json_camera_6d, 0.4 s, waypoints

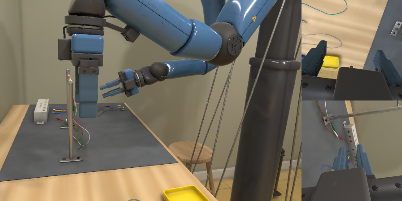R -175 -35 958, -92 35 -18, -29 -91 -30, 20. L -122 4 473, -7 97 23, -33 -24 91, 94. Base. Camera 319, 6 -97 -23
{"right": {"position": [-0.175, -0.035, 0.958], "rotation": [0.267, 0.222, -0.938, -0.289, -0.910, -0.298], "gripper": 0.020}, "left": {"position": [-0.122, 0.004, 0.473], "rotation": [-0.941, 0.015, -0.337, -0.331, -0.236, 0.914], "gripper": 0.094}, "base": [0.000, 0.000, 0.000]}

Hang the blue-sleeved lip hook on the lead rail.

{"right": {"position": [-0.177, -0.033, 1.028], "rotation": [-0.148, -0.054, -0.987, -0.546, -0.828, 0.127], "gripper": 0.020}, "left": {"position": [-0.122, 0.004, 0.473], "rotation": [-0.941, 0.015, -0.337, -0.331, -0.236, 0.914], "gripper": 0.094}, "base": [0.000, 0.000, 0.000]}
